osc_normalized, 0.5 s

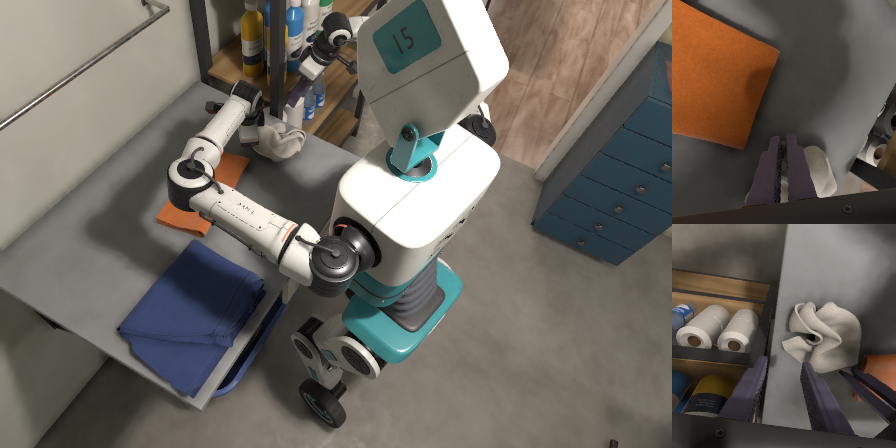R 532 -168 306, 31 15 -94, -26 96 6, 45. L 565 -4 213, 27 -20 -94, 77 -53 34, 8. Base. Camera -154 582 1201, 29 -47 -83, -73 -67 12

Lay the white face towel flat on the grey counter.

[0.128, 0.138, -0.219, 0.029, 0.006, -0.084, 0.30, -0.010, 0.008, 0.012, -0.100, -0.030, 0.092, 0.92, 0.000, 0.000, 0.000]
